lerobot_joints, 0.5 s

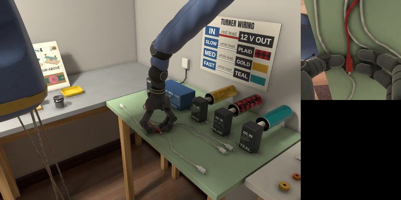R joints 90 14 -132 107 -49 -11 -168, 601 -24 2, -1 1 -100, 97 -24 -1, 23, tips 0 -23 158, 15 22 160, -15 22 160. Torso joints 860. Base. Camera 54 -701 586, 54 71 -45, 79 -61 -2
{"j1.pos": 90.2, "j2.pos": 14.2, "j3.pos": -132.3, "j4.pos": 106.7, "j5.pos": -48.7, "j6.pos": -10.6, "j7.pos": -168.1, "grip.pos": 15, "thumb_x.pos": 0.0, "thumb_y.pos": -23.4, "thumb_z.pos": 158.2, "index_x.pos": 15.2, "index_y.pos": 22.1, "index_z.pos": 159.8, "middle_x.pos": -15.2, "middle_y.pos": 22.1, "middle_z.pos": 159.6, "t1.pos": 860.4, "forward.pos": 0.0, "left.pos": 0.0, "turn_left.pos": 0.0}

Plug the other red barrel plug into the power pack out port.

{"j1.pos": 96.2, "j2.pos": 7.5, "j3.pos": -143.1, "j4.pos": 107.5, "j5.pos": -37.6, "j6.pos": -7.7, "j7.pos": -171.3, "grip.pos": 15, "thumb_x.pos": 0.0, "thumb_y.pos": -23.4, "thumb_z.pos": 159.3, "index_x.pos": 15.2, "index_y.pos": 22.2, "index_z.pos": 159.8, "middle_x.pos": -15.2, "middle_y.pos": 22.0, "middle_z.pos": 159.7, "t1.pos": 859.6, "forward.pos": 0.0, "left.pos": 0.0, "turn_left.pos": 0.0}
